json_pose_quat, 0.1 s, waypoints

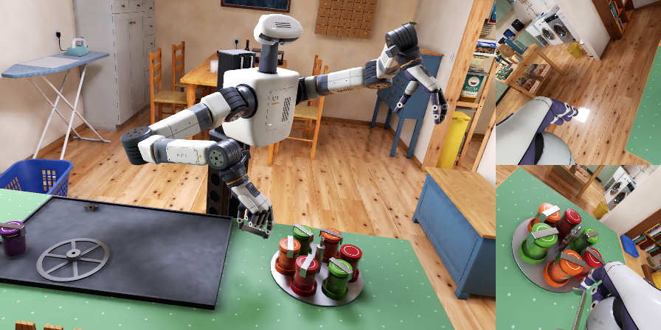R 422 -473 113, 1 -5 -100, 97 26 0, 39, tips 15 10 124, 15 84 126, 7 45 63, -10 42 56, -22 42 51. L 629 -19 415, 0 0 -100, -100 0 0, 96, tips 15 12 123, 21 -106 124, 4 -106 125, -13 -107 122, -28 -104 102. Base. Camera 920 -1146 684, -57 71 -42, 75 65 9
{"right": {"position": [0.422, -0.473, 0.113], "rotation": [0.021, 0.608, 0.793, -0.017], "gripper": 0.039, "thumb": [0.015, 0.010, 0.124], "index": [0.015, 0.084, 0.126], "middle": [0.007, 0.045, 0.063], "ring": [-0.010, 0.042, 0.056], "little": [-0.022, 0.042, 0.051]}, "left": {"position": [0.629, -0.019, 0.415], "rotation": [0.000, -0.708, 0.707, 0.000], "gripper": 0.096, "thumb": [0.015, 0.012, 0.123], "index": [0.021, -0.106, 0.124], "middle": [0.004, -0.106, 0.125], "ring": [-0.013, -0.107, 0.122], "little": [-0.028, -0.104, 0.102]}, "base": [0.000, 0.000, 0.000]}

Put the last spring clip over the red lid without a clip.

{"right": {"position": [0.449, -0.454, 0.123], "rotation": [0.060, 0.603, 0.794, -0.044], "gripper": 0.024, "thumb": [0.017, 0.040, 0.119], "index": [0.018, 0.054, 0.120], "ring": [-0.009, 0.041, 0.057], "little": [-0.021, 0.041, 0.052]}}
